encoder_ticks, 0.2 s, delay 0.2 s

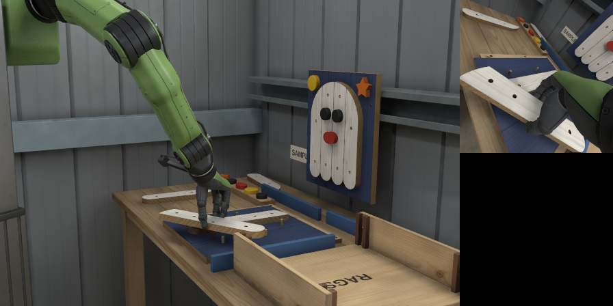R joints -55 65 92 1 60, 229 -469 71, 0 0 -100, 100 10 0, 49, tips 15 14 124, 24 78 125, 6 78 125, -10 42 56. Torso joints 917. Base. Camera -811 -1253 486, 80 56 -19, 57 -82 0
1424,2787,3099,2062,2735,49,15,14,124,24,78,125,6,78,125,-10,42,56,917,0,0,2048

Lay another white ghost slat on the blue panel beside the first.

1461,2767,3145,1913,2831,34,16,23,123,23,73,125,6,74,124,-10,42,57,917,0,0,2048
